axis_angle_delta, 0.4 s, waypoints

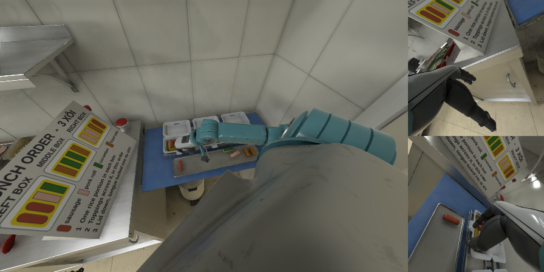R 394 -268 90, 14 -16 -98, 85 53 4, 16, tips 15 24 124, 15 68 125, 7 43 74. L 280 237 41, 0 0 -100, -100 0 0, 96, tips 15 12 123, 21 -106 124, 4 -106 125. Base. Head -48 49. Camera 86 -57 628, 44 -48 -76, -74 -67 0

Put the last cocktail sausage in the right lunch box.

right position: -0.4 4.8 -3.0; rotation: -0.16 -0.02 0.99 22.8; gripper: 1.1; thumb: 0.0 0.1 0.1; index: 0.0 -0.2 0.0; middle: -0.1 0.0 0.1
left position: 0.0 0.0 0.0
base: 0.0 0.0 0.0
